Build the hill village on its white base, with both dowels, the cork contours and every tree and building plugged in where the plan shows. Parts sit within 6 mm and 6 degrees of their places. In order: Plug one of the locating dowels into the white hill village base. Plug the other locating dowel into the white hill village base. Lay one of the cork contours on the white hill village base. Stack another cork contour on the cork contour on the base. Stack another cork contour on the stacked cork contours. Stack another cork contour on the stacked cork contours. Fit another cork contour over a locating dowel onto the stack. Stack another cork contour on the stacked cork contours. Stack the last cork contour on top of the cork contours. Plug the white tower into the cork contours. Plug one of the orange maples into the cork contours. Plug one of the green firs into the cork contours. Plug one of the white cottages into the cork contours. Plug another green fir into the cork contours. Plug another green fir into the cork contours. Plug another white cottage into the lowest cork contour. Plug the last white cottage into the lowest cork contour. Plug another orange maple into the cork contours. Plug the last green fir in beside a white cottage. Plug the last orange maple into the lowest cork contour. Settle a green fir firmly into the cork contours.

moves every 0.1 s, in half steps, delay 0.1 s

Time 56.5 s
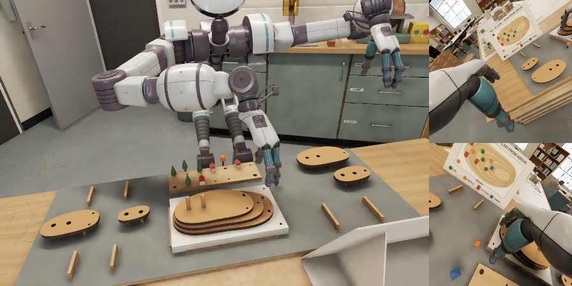C532 R532632425502600498522498402092t521506657i530616657m506621655e410587482 L634593494500600500487500599119t521514652i530370654m506370654e672574622

R589512561t500488497i500506498
R589514561
R589514561499498502500m500501500
R589516561
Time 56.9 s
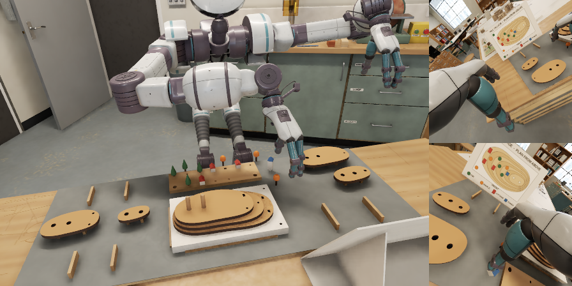C532 R551635438502600499522499403111t521492653i530624655m506624654e425588478 L634593494500600500487500599119t521514652i530370654m506370654e672574622

R588516562
R588516562502498501500
R588516560
R579514554
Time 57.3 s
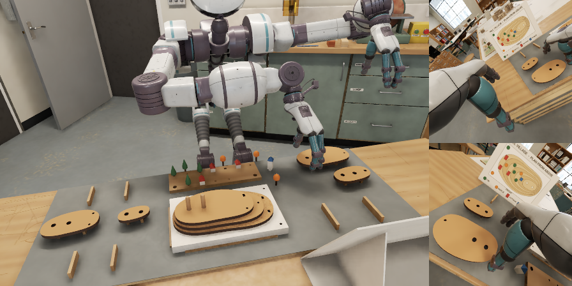C532 R570638450501600499524499403112t521492653i530624655m506624654e444590476 L634593494500600500487500599119t521514652i530370654m506370654e672574622

R568514546
R553510536
R538510526
R520504514
